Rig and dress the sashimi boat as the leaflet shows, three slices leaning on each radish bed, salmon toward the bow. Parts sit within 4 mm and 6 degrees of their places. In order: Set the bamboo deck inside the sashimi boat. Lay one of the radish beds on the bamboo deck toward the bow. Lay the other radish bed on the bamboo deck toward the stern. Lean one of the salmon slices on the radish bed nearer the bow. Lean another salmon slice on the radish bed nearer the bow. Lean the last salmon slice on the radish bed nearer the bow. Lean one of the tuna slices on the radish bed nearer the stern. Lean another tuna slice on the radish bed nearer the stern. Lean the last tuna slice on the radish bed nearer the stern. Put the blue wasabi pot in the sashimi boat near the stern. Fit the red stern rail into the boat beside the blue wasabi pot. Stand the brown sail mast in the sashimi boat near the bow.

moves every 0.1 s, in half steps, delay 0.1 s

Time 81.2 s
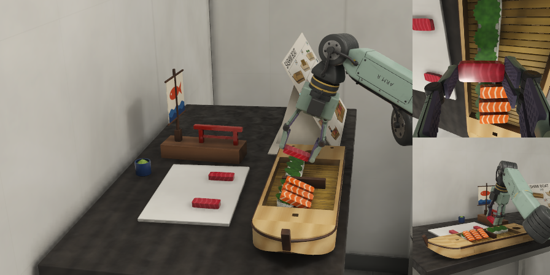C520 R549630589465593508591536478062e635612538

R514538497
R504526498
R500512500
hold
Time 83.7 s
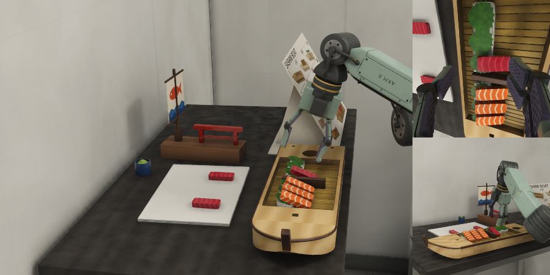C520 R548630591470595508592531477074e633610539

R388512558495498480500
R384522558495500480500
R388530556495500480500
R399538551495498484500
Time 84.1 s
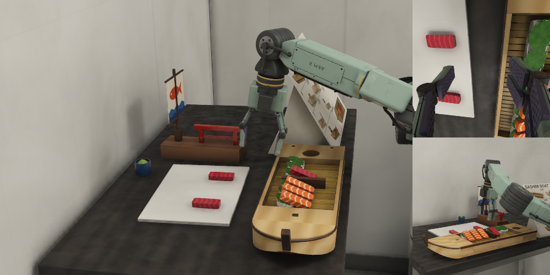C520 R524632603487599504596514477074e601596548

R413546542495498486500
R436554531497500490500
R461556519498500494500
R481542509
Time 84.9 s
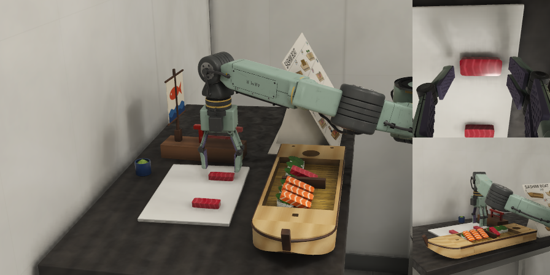C520 R502648614500600500597500477074e575599562

hold
R500510500
R498520500500502500500
R498522498
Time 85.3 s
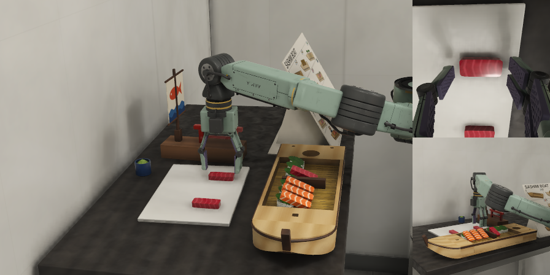C520 R502650614500600500597500477074e575600561

R500518500
R502512500
R500506500500500500487
hold
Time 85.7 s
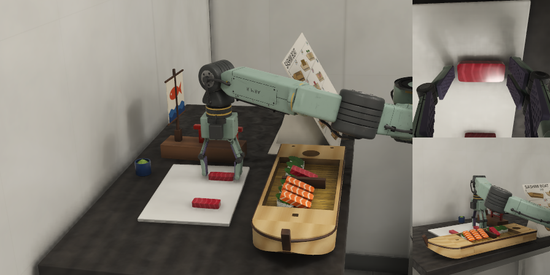C520 R502653614500600500597500476074e574602561

R500502500
hold
hold
hold
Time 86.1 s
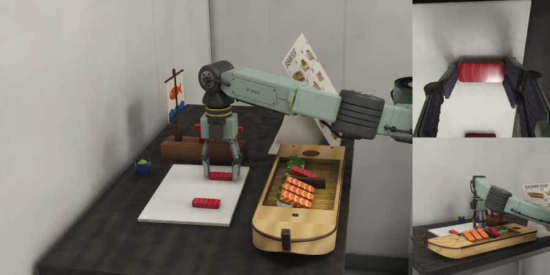C520 R502653614500600500597500476062e574602561

R500498500
R500488500
R502470500
R516444495500500504500
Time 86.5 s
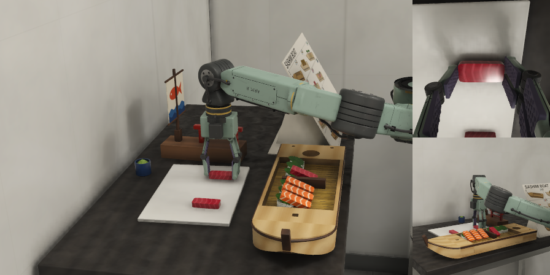C520 R502651614500600500597500476061e575601561

R533426488503500508500
R563428480505500512500
R586440472505500516500
R602454467505500520500
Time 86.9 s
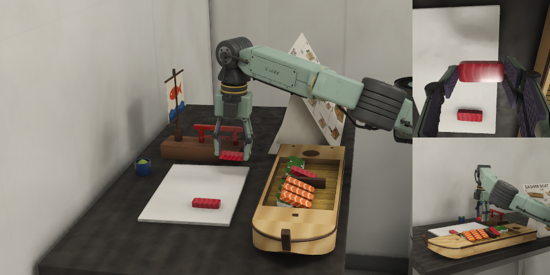C520 R512637611493600502597508476061e584596557

R610466464506500522500
R610480464505500520500
R608488464505502520500
R600500467505502518500
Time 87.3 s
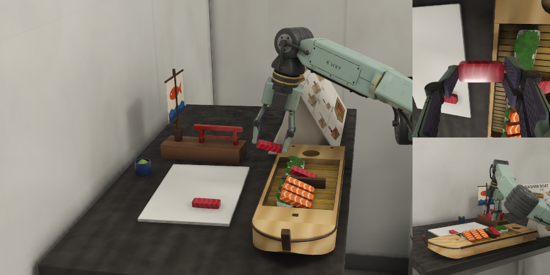C520 R536630603476597506594525477061e612598544

R586512472505500514500
R563524482503500510500e585552486
R543534487502500506500e562544494
R522532492502500502500
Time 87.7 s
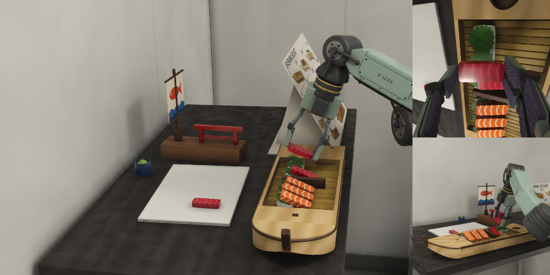C520 R552633598465593508590536477061e635610539

R508522497
R502510500
hold
hold
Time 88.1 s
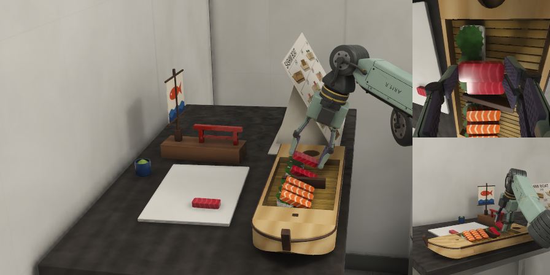C520 R554637597465593509590536478061e640615538

hold
R500512500
R500522502
R500524502
R500520500
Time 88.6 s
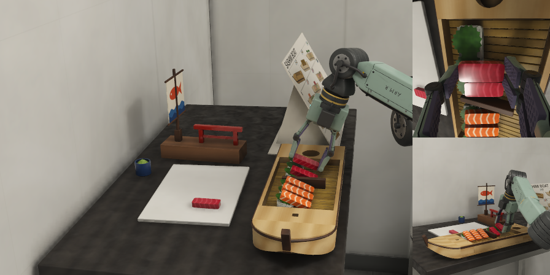C520 R554640597465593509590536478061e640617538

R500514500
R500506500500500502510
hold
R500500498
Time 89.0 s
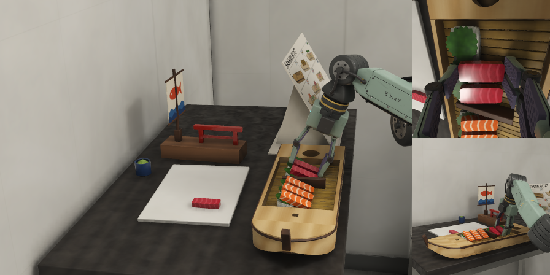C520 R554643597464593509590537478062e641619538

hold
R500498500
R504486500
R510474497
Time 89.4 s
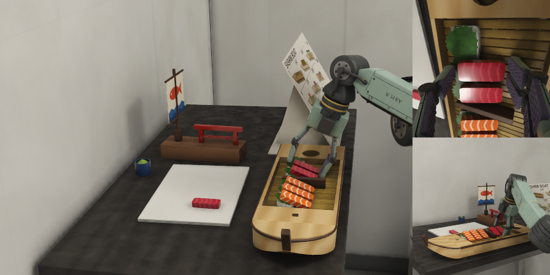C520 R554643597464593509590537478071e641619538

R508464495500498498500
R497458492500492496503
R469458482499476492500
R438462470499458488500
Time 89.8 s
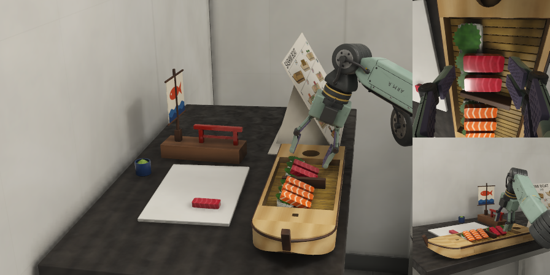C520 R555635596465593508591536480072e641614538

R411476462499440482500
R397490457501428480500e396426527
R397502459505420482500e375474521
R399514465507414481500e377490523
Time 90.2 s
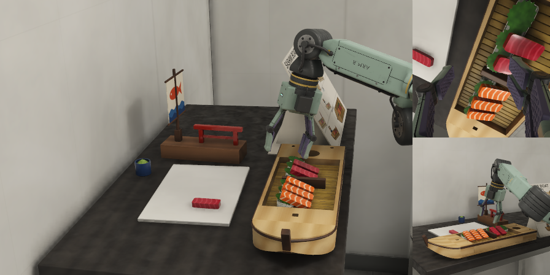C520 R538630588477597496595523520074e624596543

R408524470509408483500e392498526
R416528476511406487500e408506527
R424530481513404491500e421514524
R435528485512404493500e441510520
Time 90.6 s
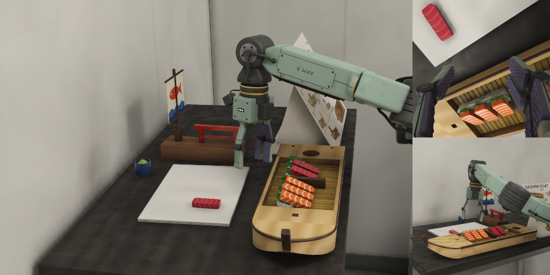C520 R517634582495600494563508577074e600596549

R443522488510400497500
R449518490506398502500
R457512489502400502500
R463506491502404502500
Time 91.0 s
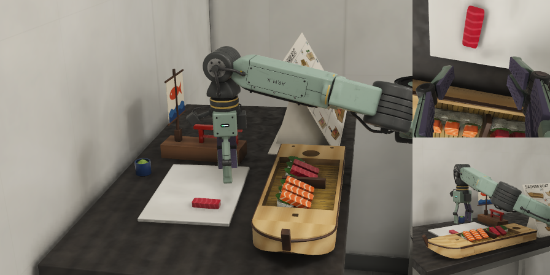C520 R504638579501600500494500600074e589596553

R465504492500404502500
R471506492498404500500
R475512494498412500500e481502511
R478520496498422500500e480520503
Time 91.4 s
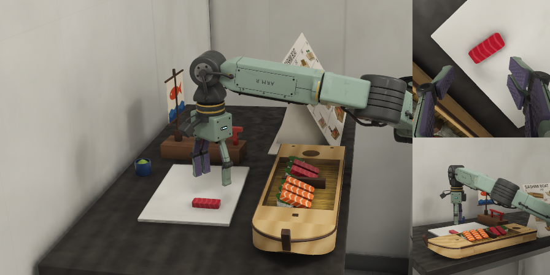C520 R497639577500600501429499570074e584593558

R482530495500440500500e484520499
R488534497500456500500e490514499
R494530500500476500500
R498524500
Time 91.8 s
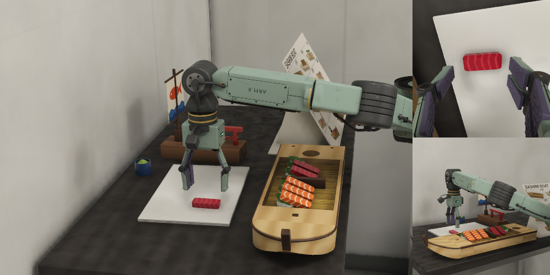C520 R493645576500600500405500530074e581597558

R500512500500498500500
hold
hold
R498508498
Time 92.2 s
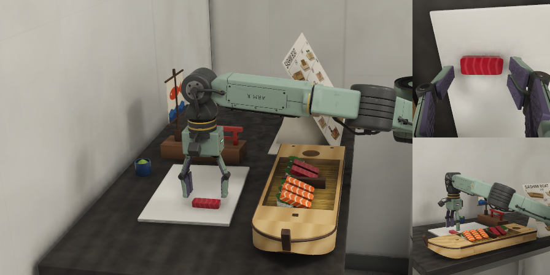C520 R493648576500600500403500525074e581598558

R498518498
R500522498498500500500
R500520500
R500512500
